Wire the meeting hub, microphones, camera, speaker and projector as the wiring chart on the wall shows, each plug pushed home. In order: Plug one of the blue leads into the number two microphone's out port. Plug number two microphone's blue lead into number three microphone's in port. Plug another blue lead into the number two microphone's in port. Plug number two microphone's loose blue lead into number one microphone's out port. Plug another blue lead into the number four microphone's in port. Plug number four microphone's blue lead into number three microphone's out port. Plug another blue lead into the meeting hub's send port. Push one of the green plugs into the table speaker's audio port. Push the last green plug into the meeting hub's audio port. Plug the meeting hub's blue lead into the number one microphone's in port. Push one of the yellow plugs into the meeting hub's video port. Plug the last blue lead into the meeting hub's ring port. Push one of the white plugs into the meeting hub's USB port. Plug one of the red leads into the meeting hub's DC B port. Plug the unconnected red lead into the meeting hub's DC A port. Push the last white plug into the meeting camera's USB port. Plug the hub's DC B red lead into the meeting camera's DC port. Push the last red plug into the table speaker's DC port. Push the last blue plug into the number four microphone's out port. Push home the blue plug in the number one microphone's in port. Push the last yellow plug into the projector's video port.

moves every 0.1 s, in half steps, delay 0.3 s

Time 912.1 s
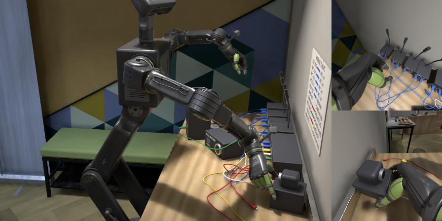C520 R599686548559576473459500409074t514486622i515606623m506543574r490540566l478539560e532608548 L598628729518583448425477437013t515473624i515433625m507457574r490460566l479461560e510594785

Rm500500497r500500497l501501497
Rm500500497
Rm500500497r500500497l500500498
Rm500500497l500500498
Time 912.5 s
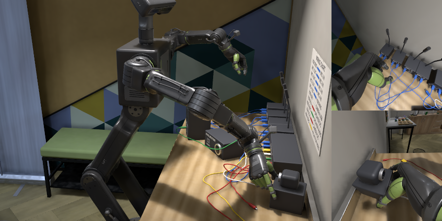C520 R599686548559576473459500409074t512486622i516607623m507544571r490540563l479539557e532607548 L598628729518583448425477438013t515473624i515433625m507457574r490460566l479461560e510594785

Rm500500497r500501497l500500498
hold
Rt504517504m500500497r500501498l500501498
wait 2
R505502504503490500500m500501499r500501499l500501499
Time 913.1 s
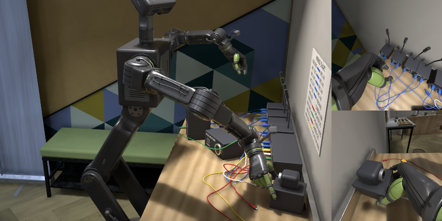C520 R599686548559576473459499409070t513489623i515606624m507544565r490541558l479540552e532608548 L598628729518583448425477438013t515473624i515433625m507457574r490460566l479461560e510594785

R508502509503478500500
R511502515503472500500
R514502520503472500500t499515503r499501499
R520502523503472500500
R526502522503474500500t498514503
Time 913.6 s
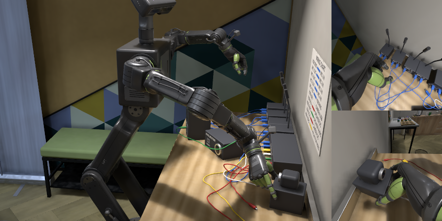C520 R599686548560576477465499406070t516490624i514607623m507544563r490542556l478541551e531607547 L598628729518583448425477438013t515473624i515433625m507457574r490460566l479461560e510594785

R527502521503480500500r500501500
hold
Ri505479506
hold
